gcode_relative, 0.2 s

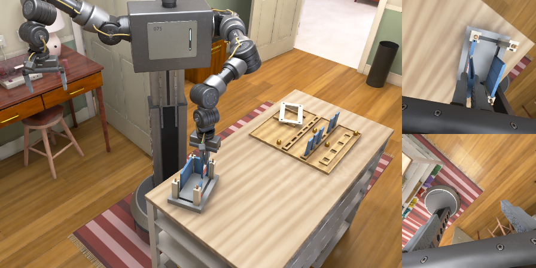R 344 -507 445, 0 0 -100, 0 -100 0, 110. L 589 46 207, 0 0 -100, -57 -82 0, 8. Base. Camera 1608 -226 1141, -77 19 -61, 22 98 3

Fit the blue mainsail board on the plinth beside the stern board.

T2 G91 G1 X0.7 Y-0.7 Z-4.3 A0.0 B0.0 C0.0 S0.3
